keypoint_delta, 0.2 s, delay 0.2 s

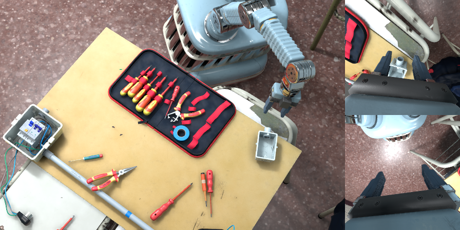R -21 1563 1310, 0 100 0, 26 0 -97, 94. L 389 1666 711, -20 96 -21, 97 17 -16, 54. Camera 2510, 1 92 38, 100 -1 0

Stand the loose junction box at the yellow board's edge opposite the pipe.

done
